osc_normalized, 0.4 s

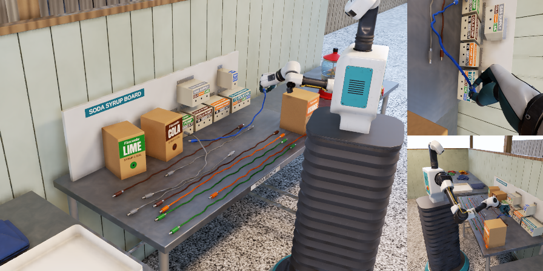R 474 -491 202, 31 -60 -74, 89 45 0, 2, tips 16 35 124, 16 59 126, 6 45 63, -11 43 55, -22 42 51. Base. Camera -99 1739 1053, 34 -83 -44, -92 -39 1

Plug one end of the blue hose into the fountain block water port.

[-0.043, 0.054, 0.003, -0.002, -0.001, 0.041, 1.00, -0.021, -0.066, 0.043, -0.016, 0.068, 0.048, 0.000, 0.000, 0.000, 0.000, 0.000, 0.000, 0.000, 0.000, 0.000, 0.000, 0.000, 0.000]
